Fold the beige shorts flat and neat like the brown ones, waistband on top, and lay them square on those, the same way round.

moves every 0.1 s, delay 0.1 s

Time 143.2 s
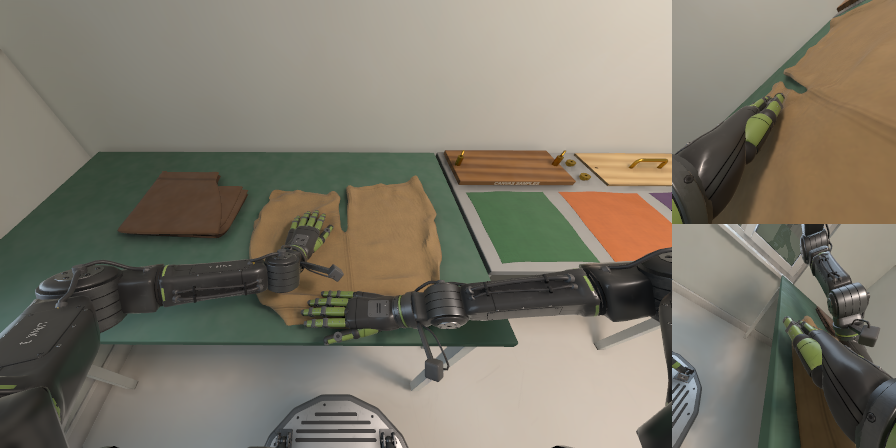C548 R503648300466594504407466511029t556604574i527643597m504654602r482645597l460623585e608575288 L482650355506594533483533407030t555396574i527357597m504347602r482355597l460377585e403593293 E500548

R500505499 L500505499
R500502499 L500501500501500500500
hold
L499499499
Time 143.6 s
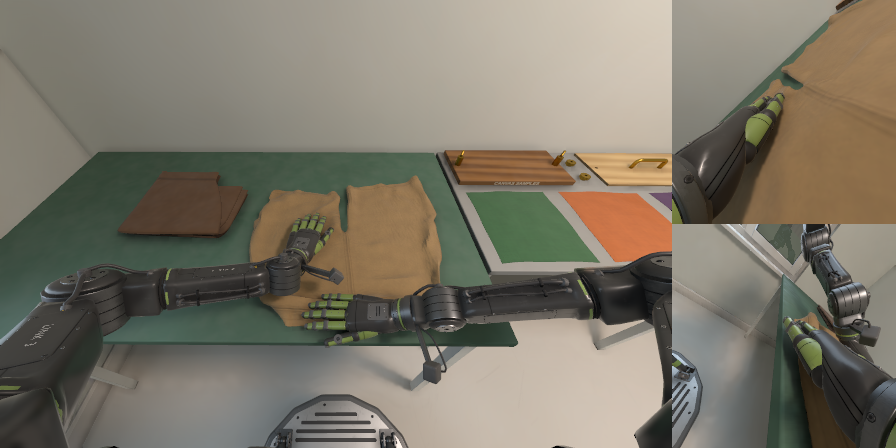C548 R503650300466594504407466511029t556604574i527643597m504654602r482645597l460623585e607577288 L482652355506594534483534407030t555396574i527357597m504347602r482355597l460377585e404595292 E500548

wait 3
R500500499
R500502499
R500504499
R500504499
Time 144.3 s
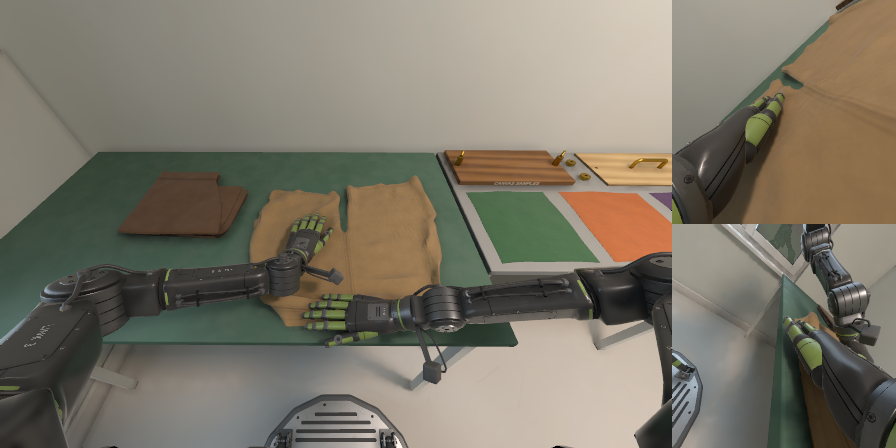C548 R503651300466594504407466511029t556604574i527643597m504654602r482645597l460623585e607577288 L482652355506594534483534407030t555396574i527357597m504347602r482355597l460377585e404595292 E500548

R501504499r500499501
R501504499
R500504499l500500499
R500504499m500498502r500498503l500500499
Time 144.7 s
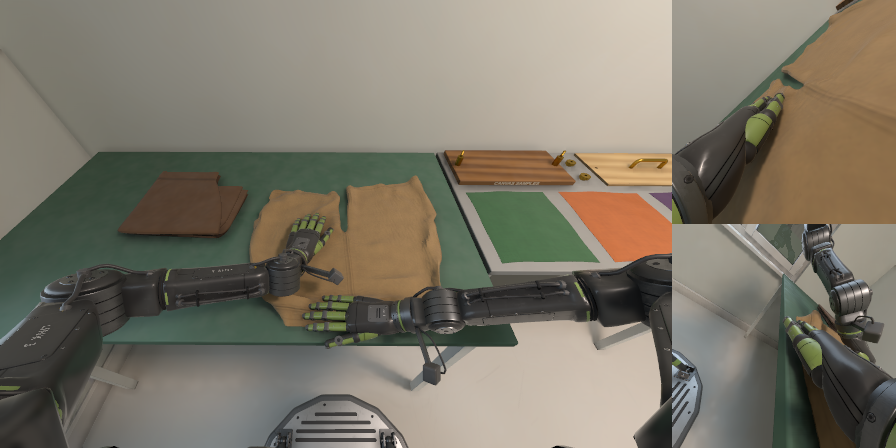C548 R503652300465594504407465511030t556604574i527644597m504655600r482646595l460623585e607578287 L482652355506594534483534407030t555396574i527357597m504347602r482355597l460377585e404595292 E500548

Rr500497504l500500499
R501503499m500497503l500499500
Rr501496505l500499499
R501503499m500497504l500500498
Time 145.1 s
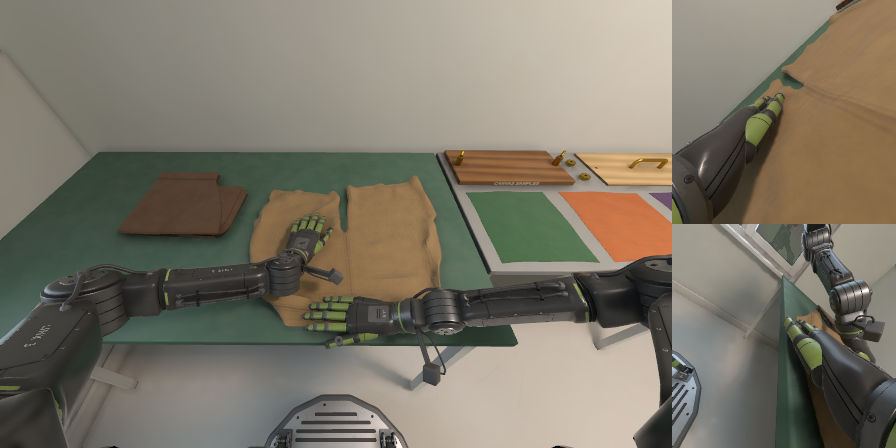C548 R503653300464593504407464511030t556604574i527644596m504655600r482646596l461621588e607578287 L482652355506594534483534407030t555396574i527357597m504347602r482355597l460377585e404595292 E500548

Ri499498501r501495505l499503494
Rm500496504l499503493
Rl498504492
R501504499i500499501m501496504r500495505l500501498
Ri500499502m501496505l500499503
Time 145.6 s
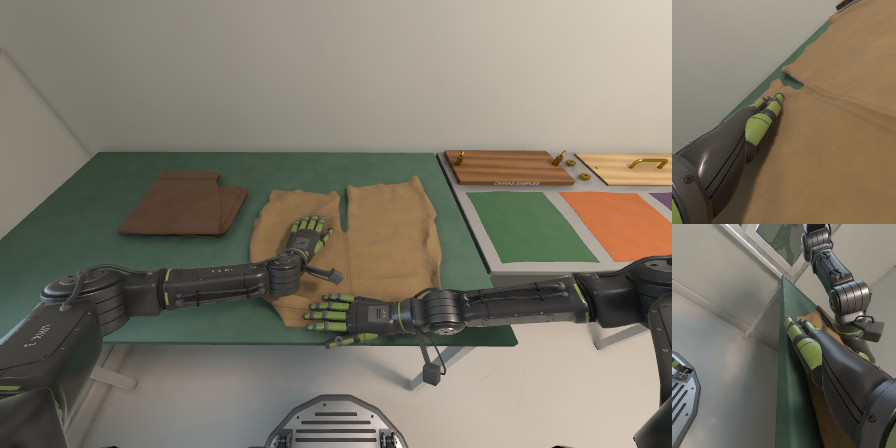C548 R503653300464593504407464511030t556604574i526643596m504654600r482646596l459624581e607579287 L482652355506594534483534407030t555396574i527357597m504347602r482355597l460377585e404595292 E500548

Rr500495506l501497505
R501505499r501494507l500498502 L500500499
Rm500495506 L500501499
L500502499
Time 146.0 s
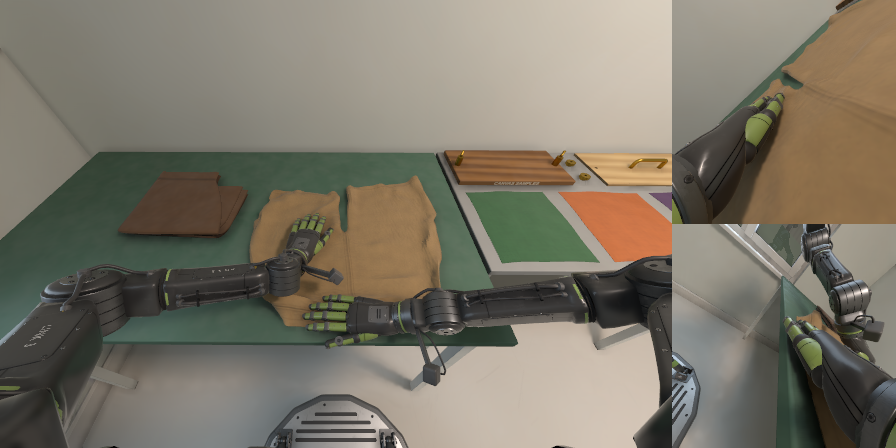C548 R503653300463593505408463510030t556604574i526644596m504655600r482646596l460622585e607579287 L482652355506594534483534408030t555396574i527357597m504347602r482355597l460377585e404595292 E500548

Ri501499502
Rm500494506r500493507 L499501499
Rr500493508 L499501499
Rm500494506 L499501499
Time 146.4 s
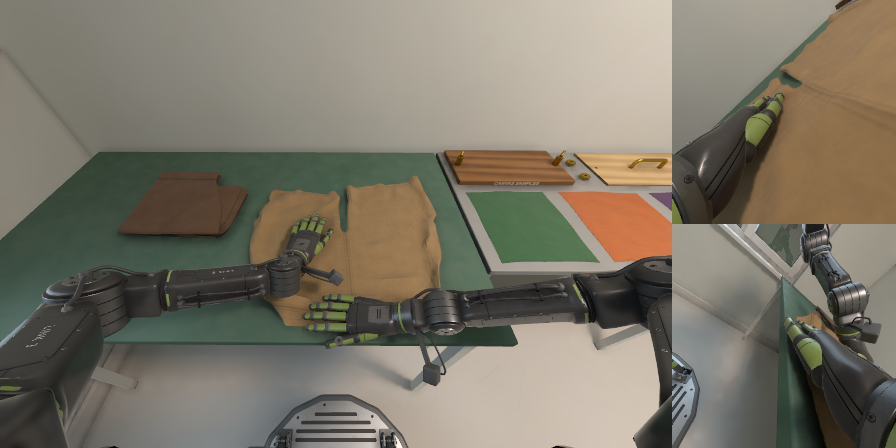C548 R503653300463593505408463510030t556604574i527644597m504654601r482646596l460622585e607579287 L482653355506594534483534408030t555396574i527356597m504346602r482355597l460377585e404596292 E500548

L500501499
Ri500499500m500494507
R502505499r501493508
Ri500499499
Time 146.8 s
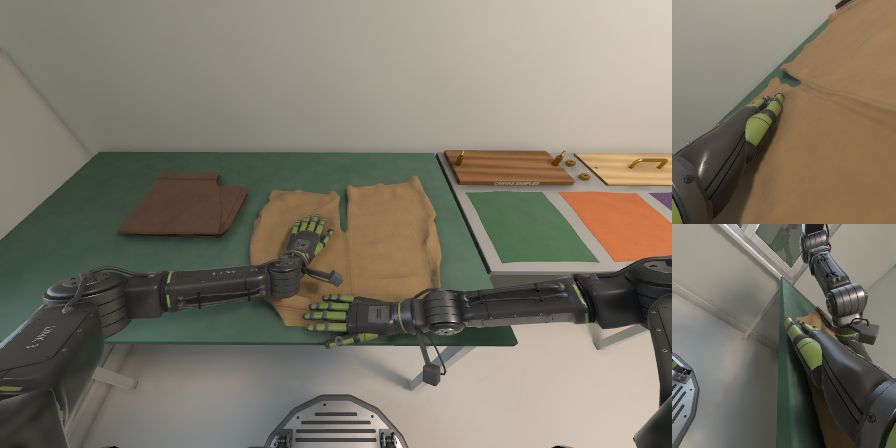C548 R503653300463593505408463510029t556604574i527643597m504654601r482646597l460622585e607579287 L482653355506594534483534408030t555396574i527356597m504346601r482355597l460377585e404596292 E500548

Rm501494507r501492508 Lm500502502
Ri499500500r501493507
Rr501492507 L500500500
L500500502i500501501
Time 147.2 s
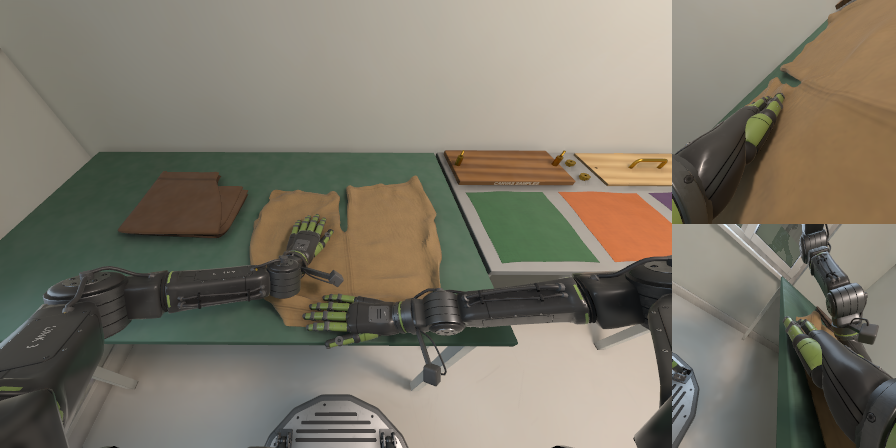C548 R503653300463593505408462510029t556604574i527643596m504654602r482645597l460622585e607579287 L482653355506594534483535408030t555396574i527356596m504346601r482355597l460377585e404596292 E500548

L500500504
L500501507
Rm500493507r501493508 L500501509m500502503
L500501509
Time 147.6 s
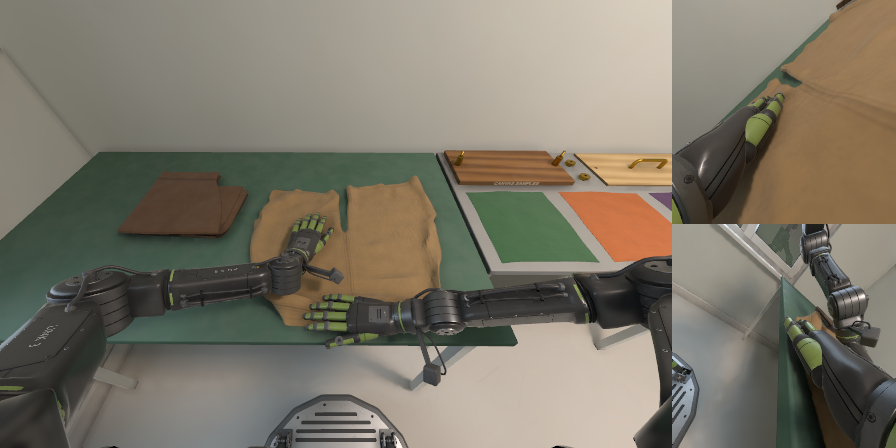C548 R503653300463593505408463510029t556604574i526643597m504654602r482645597l460622585e607579287 L483653357506594534483535408030t555396574i527356597m504346601r482355597l460377585e405596292 E500548

L500501510
L500501510m500503503r500500501
L501502510
L501502511m501504503
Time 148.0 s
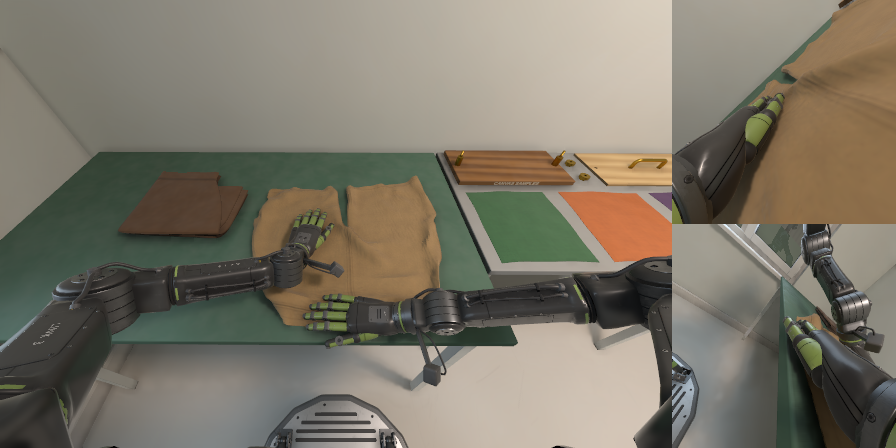C548 R503653300463593505408462510029t556604574i526643597m504653602r482645597l460622585e607579287 L483654362506594535483535408030t555396574i527356596m504346601r482354597l460377585e407596294 E500548

L500502511m501504504
L500502510
L500502510m500503504
L500502511
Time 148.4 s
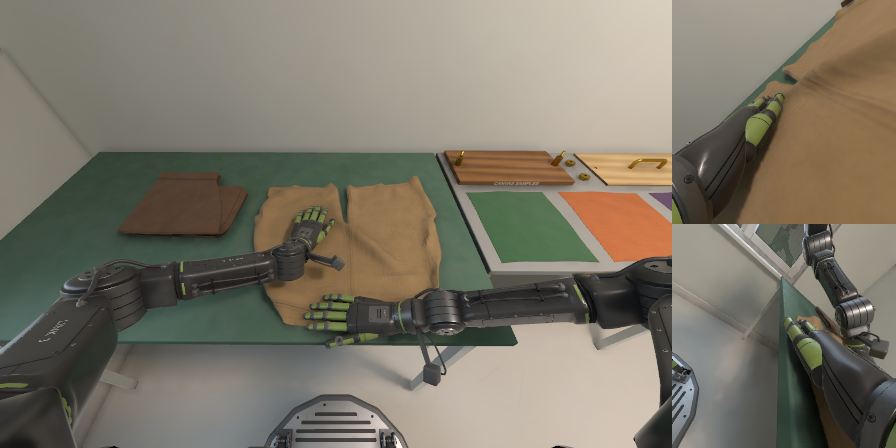C548 R503653300463593505408463510029t556604574i526643597m504653602r482645597l460622585e607579287 L483654366506593535483536408030t555396574i527356596m505346601r482355597l460377585e409596295 E500548

L500502511r500501500
L500502511i500502501m499504504
Rr501492508 L500502511r500501500
L500503511m499503504
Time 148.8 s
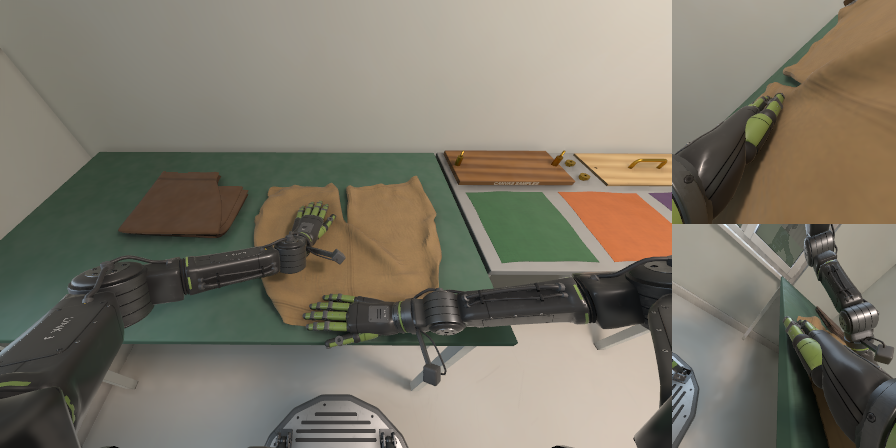C548 R503653300463593505408463510029t556604574i526643597m504653602r482645597l460622585e607579288 L484654371506593536483536408030t555396574i527357597m505347602r482355597l460377585e411596296 E500548

L499503511i500501502
L499502511497499500500i500502503m499504505
Rm501493506r502493508 L500502511i500501503
L500503511r500500501
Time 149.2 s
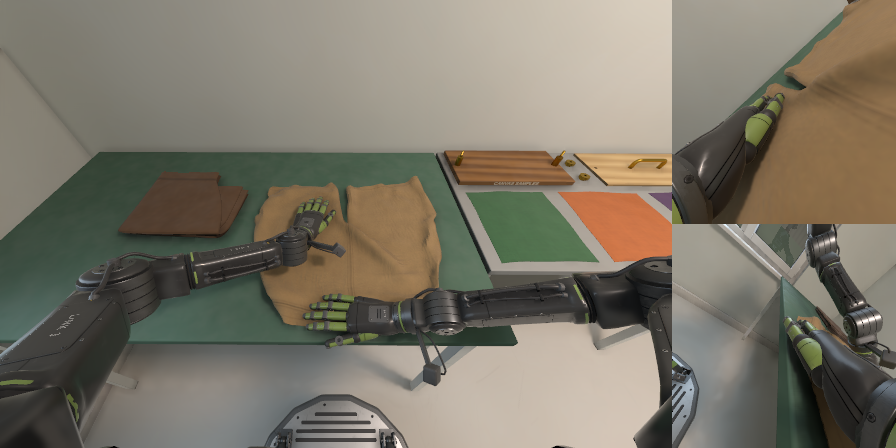C548 R503653300463593505408463510029t556604574i526643597m504653602r482645597l460622585e607579288 L484654375507593535484536408030t555396574i527357597m504346601r482355597l460377585e413595298 E500548

L499503511
Rm500494506 L500503510i499500500
Rm500494507 L500503510
Rr503492508 L500503511i499499499m501505505
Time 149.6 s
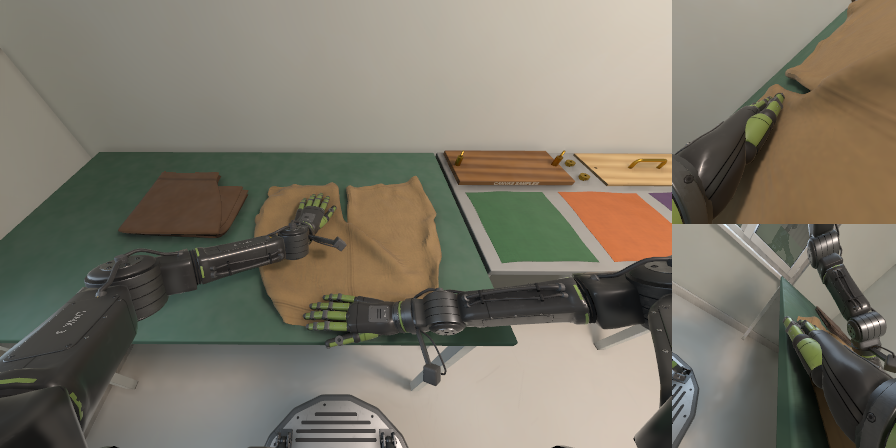C548 R503653300463593505408463511029t556604574i526643597m505653602r482645598l460622585e607579288 L485654379506593536484536408030t555396574i527356597m503346601r482355597l460377585e416595299 E500548

L500503511
Rr503492507 L500503509i500500499
Rm500494506 L500503507i500500499
L499503506
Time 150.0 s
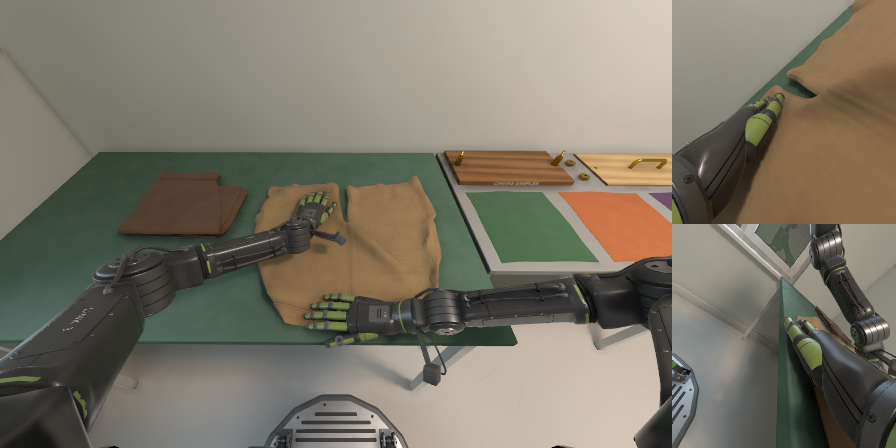C548 R503653300463593505408462511029t556604574i526643597m505653602r482645598l460622585e607579287 L485654383506593536484536408030t555396574i526356597m504346601r482355597l460377585e418595300 E500548

Rm499495506 L499503504i501500498
L499503502i501500497
Li501499496m500504505
Li501499496
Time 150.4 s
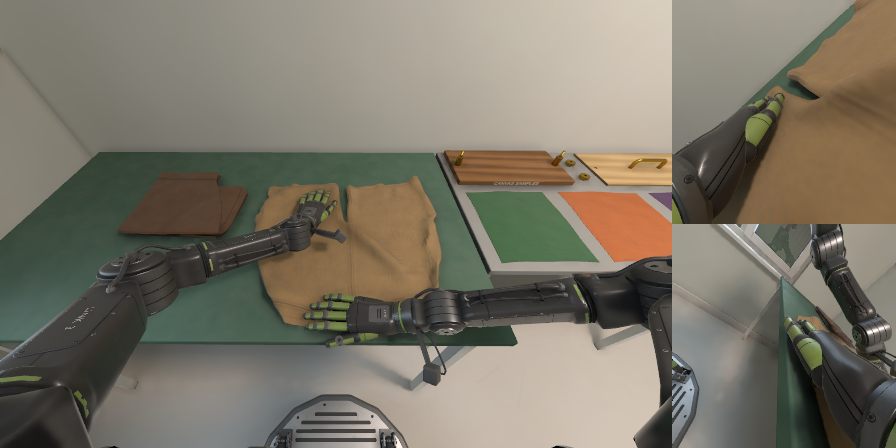C548 R503653300463593505408463511029t556604574i526643597m505654602r482645597l460622585e607579287 L485654385506593536484536408030t555396574i527356596m505347602r482355597l460377585e419594301 E500548

Li500501499
Li500499501m500505506
Rr504493508 Li500499500r500501501
Li500501502
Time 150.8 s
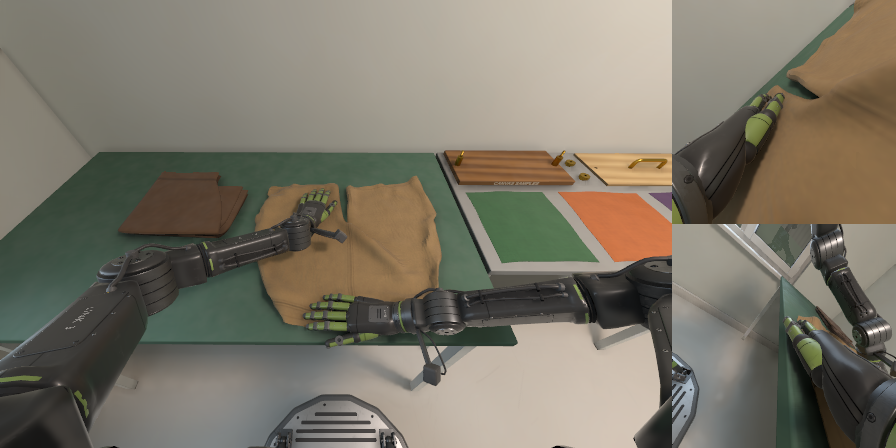C548 R503653300463593505408463511029t556604574i526643597m505654602r482645597l460622585e607579287 L485654385506593535484536408031t555396574i527354593m505346601r482355597l460377585e419594301 E500548

R501503498 L499500500i499502503m499506506
R501497498499500495500 L499495500497500500500
R501490499498500495500m499494506r504493508 L499489500r500501501
R501482499498500495500 L499482499496500500500i500501501
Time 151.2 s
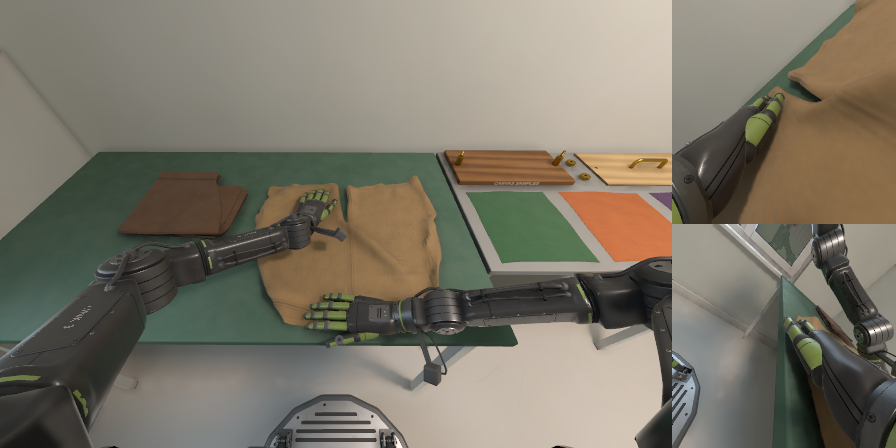C548 R503651300465593505407465511028t556604574i526643597m505651604r483643600l460622585e608578287 L485653384506594534484535408029t555396574i527356596m505349604r482355598l460377585e419594301 E500548

R502476498499501495500m499498502r502496504 L499477498r500499500
R504472499499505496500m500503497r499500499 L497476496498503500500m500497497
R509473502499509497500m500505495r497506494 L494478493498505501500m500495495
R515473505500511498500m501504495r497507493 L488479489498505501500e479482500
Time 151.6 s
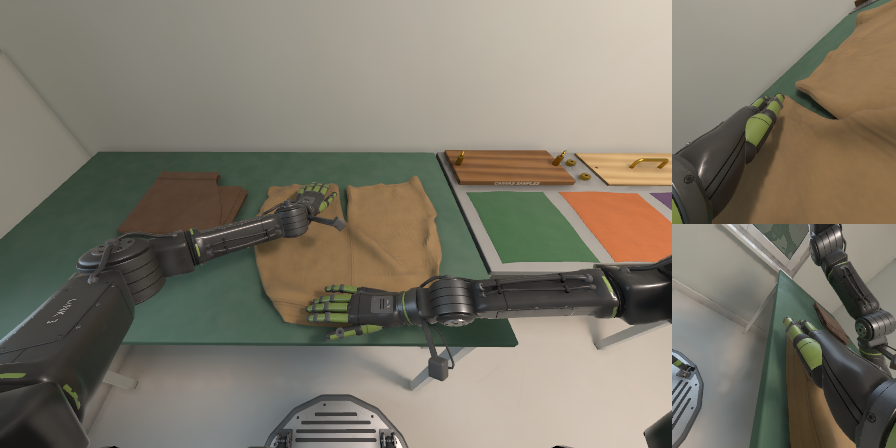C548 R506641300471595504406470517027t556604574i526643597m504650606r485639604l460622585e611573285 L484644383507595531481531407028t555396574i527357597m504350605r482355597l460377585e416589302 E500548

R520474508500511498500 L484481485498506500500r500499499e474482496
R524474511499511497500r499503496 L480482482498506500500e470483491
R526475514499511497500m500501499r500502497 L478483479498506500500r500499499
R527479515500511498500 L478485477498506500500r500499499
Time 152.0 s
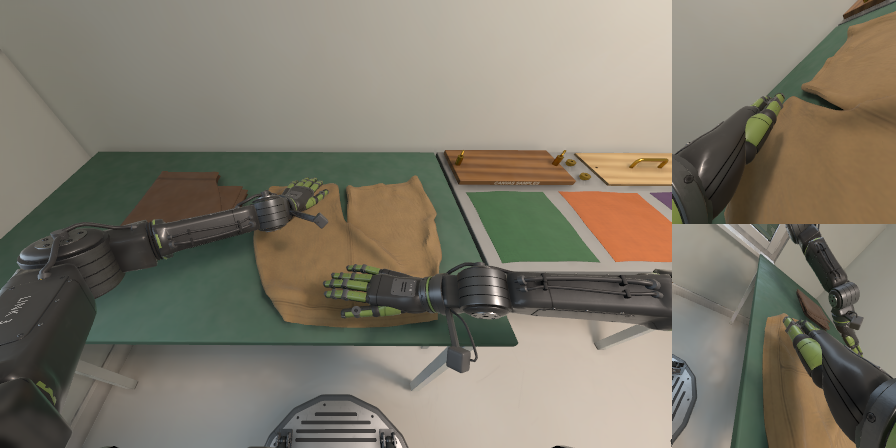C548 R515630305475597508409474533029t556604574i526643597m505653602r482645598l460622585e619568276 L477636377508596528473529408030t555396574i527357597m504347602r482354596l460377585e404581300 E500548

R528481516500511498500r500501498 L478487475498506500500
R526484516499511497500 L481488475499506500500
R523487517499511497500 L485490475498507501500
R519491518500512498500r500502497 L490492475498507501500
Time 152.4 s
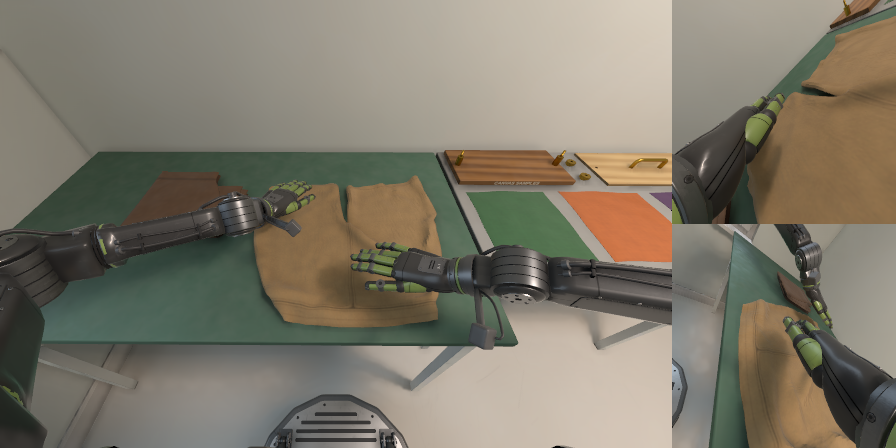C548 R528622312480597511415477548029t556604574i526643597m505653602r483643600l460622585e624562267 L468630366511596525464527411030t555396574i527357597m504347602r482353596l460377585e391575293 E500548

R516495519500513498500 L494493475499508500500
R513499520500513498500 L498495474499510500500e485488488
R511501521501513499500 L499496472499512500500
R510501524501514500500 L500496470499512500500
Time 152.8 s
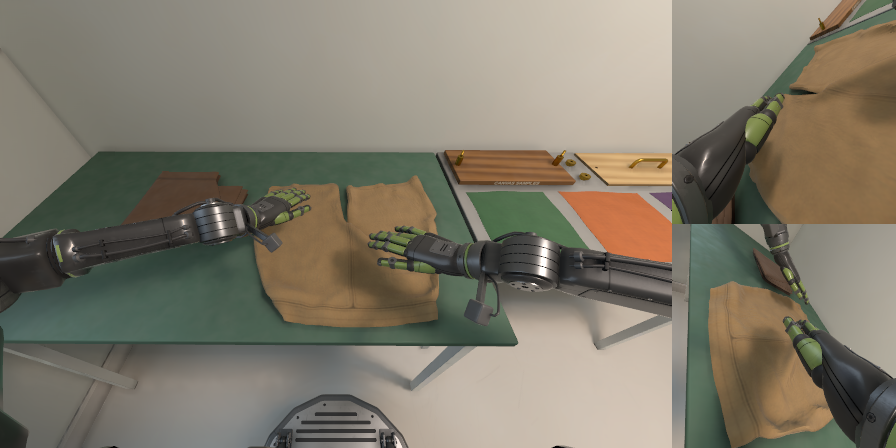C548 R535621321485598514426480564029t556604574i526643597m505653602r483642601l460622585e626561264 L466628355513597522452525416030t555396574i527357597m504347602r482353596l460377585e384571287 E500548

R509501526501514500500 L500496469499512500500
R509502528501514499500 L500496468499513500500
R508503528501514499500 L499496468500513500500
R508503529501514500500e492504515 L500497467500512500500
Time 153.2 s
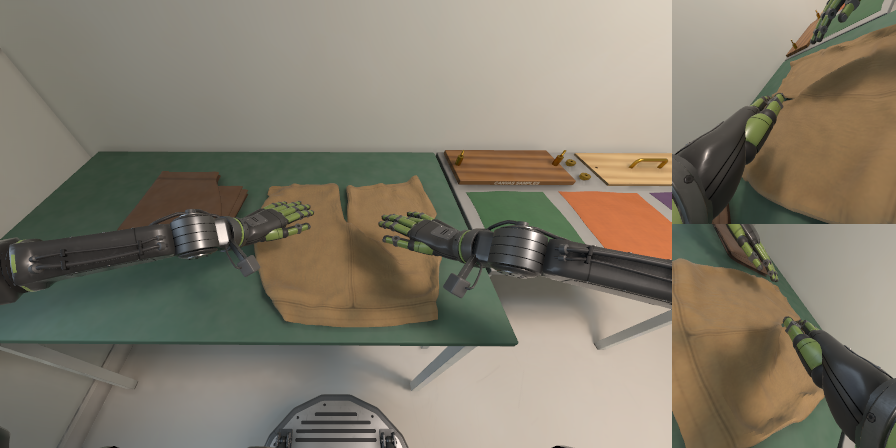C548 R539622334489598518441479578029t556604574i526643597m504653602r483642601l460622585e624563268 L466626341517597518437525427030t555396574i527357597m504347602r482353596l460377585e378567280 E500548

R507503528501514500500 L500497468499512500500
R506503527501514499500 L500497469499512500500
R504504525501514499500 L500497471499512500500e494486491
R503504522501514500500 L501498473499513500500
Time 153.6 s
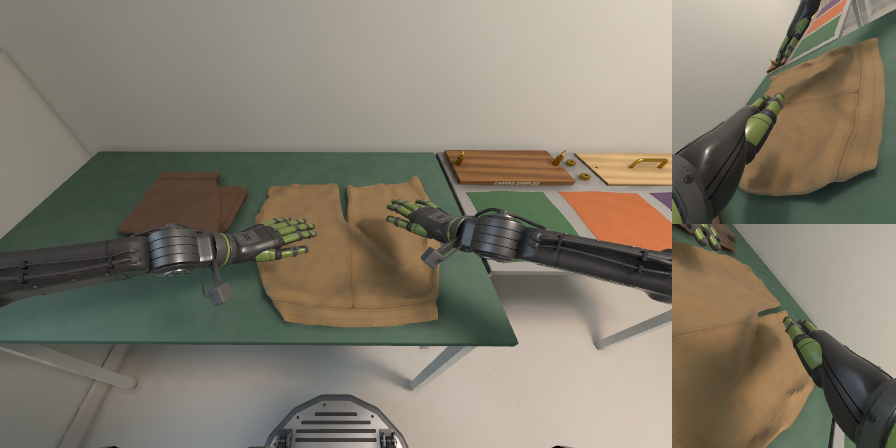C548 R542624346494598520459479589029t556604574i526643597m504653602r483642601l460622585e620566274 L466625327520597514424525440030t555396574i527357597m504347602r482353596l460377585e373563274 E500548

R502505520501513500500 L502499475499513499500
R501505517502510499500 L504500477500511499500
R500506515502508499500 L508502478500510499500
R500508513501507500500 L516505479500510499500
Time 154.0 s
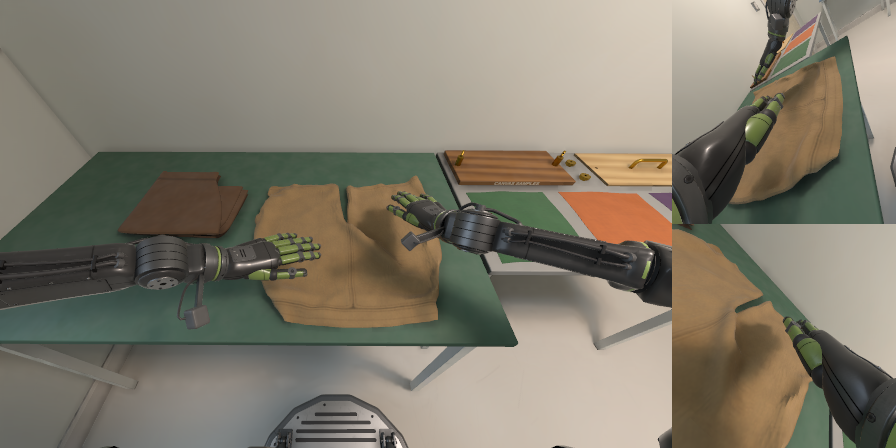C548 R543627355498597523476477594029t556604574i526643597m504653602r483642601l460622585e615570281 L468625316524597510415526454030t555396574i527357597m504347602r482353596l460377585e371558271 E500548

R500509513501506500500 L523508480500509499500
R500511513502506500500 L529511480500509499500
R499512511502506500500 L531513481501509498500
R500513509501506500500 L532515483501509498500
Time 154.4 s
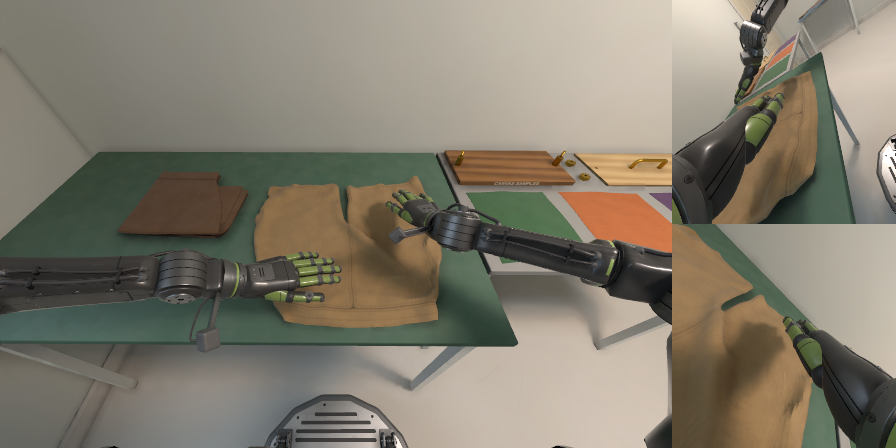C548 R543632362500597525485476596029t556604574i526643597m504653602r483642601l460622585e611574285 L479629308527596507410527467030t555396574i527357597m504347602r482353596l460377585e375562276 E500548

R500514508501506500500 L531516486500509498500
R500514507502506500500e490509507 L528517489500509498500
R500515506502505500500 L525518491501509499500
R501517504502504500500 L521520493501507498500
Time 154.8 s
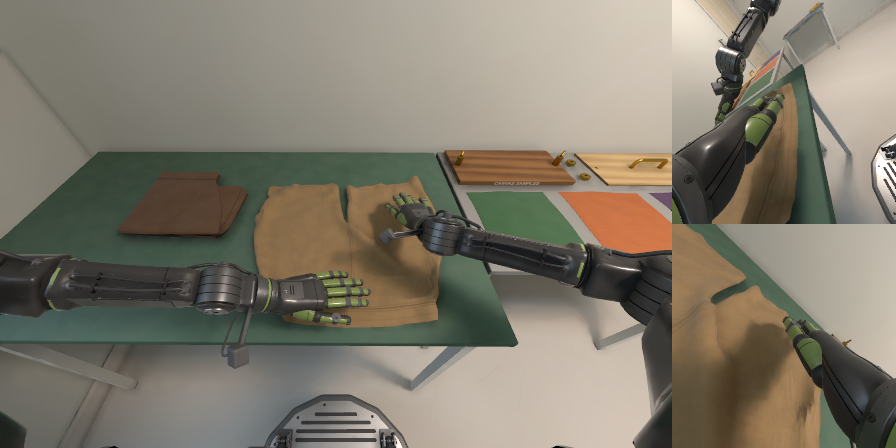C548 R543638365502596526494474596029t556604574i526643597m504653602r483642601l460622585e607579288 L492637302530595503407530480030t555396574i527357597m504347602r482353596l460377585e383571286 E500548

R501518502 L517522495501504498500
R501517502501502500500 L514524496500502498500
R501516501 L511522497500502498500
R500513500501501500500 L508517498501502498500
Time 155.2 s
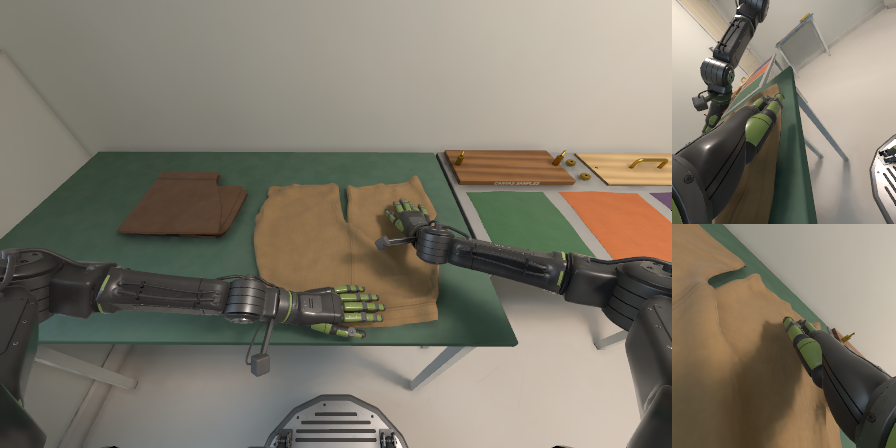C548 R543646367503596527498473596029t556604574i526643597m504653602r483642601l460622585e604584288 L499647300533595502406532486030t555396574i527357597m504347602r482353596l460377585e390580290 E500548

R501508500 L505511499
R501503500 L502504499
Rr499503496 L500500499
Rr499504495
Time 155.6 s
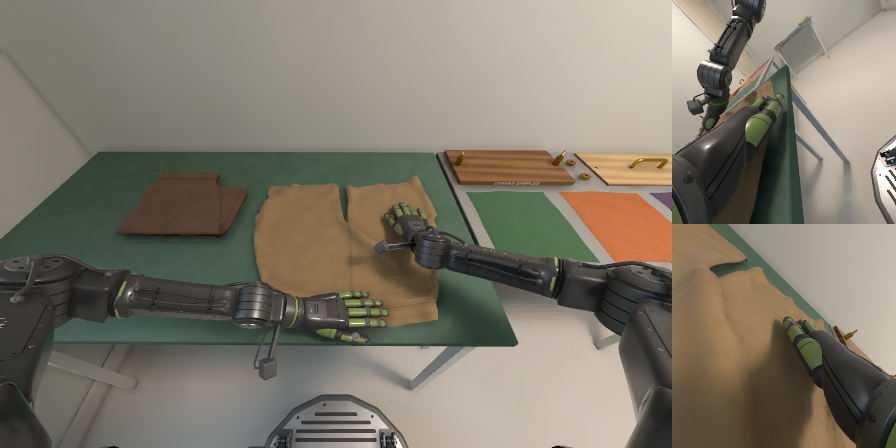C548 R544650367503596528499472596029t556604574i526643597m504654602r483643601l460622585e603586288 L501651300534594502407534487030t555396574i527357597m504347602r482353596l460377585e393584290 E500548

hold
Rr499504494
Rr500502498
L499499500
Rr500502498
Rr500501498
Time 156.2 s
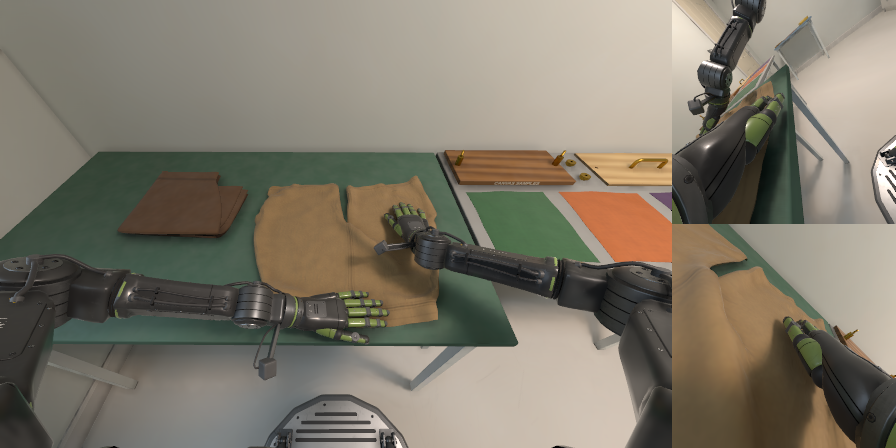C548 R544650367503596528499472596029t556604574i526643597m505654601r483645597l460622585e603586288 L501651300534594502407534487030t555396574i527357597m504346602r482353596l460377585e393584290 E500548

hold
hold
Rr500501498 L499500499
L499502499
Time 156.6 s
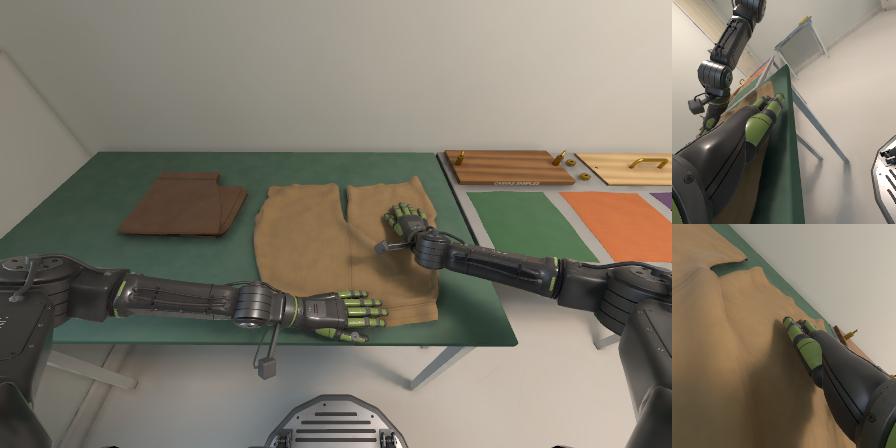C548 R544650367503596528499472596029t556604574i526643597m505654601r483644599l460622585e603586288 L501651300534594502407534487030t555396574i527357597m504346602r482353596l460377585e393584290 E500548

L499504499
L499504499
Rr499503496 L499504499
Rr499503495 L499504499m500503503
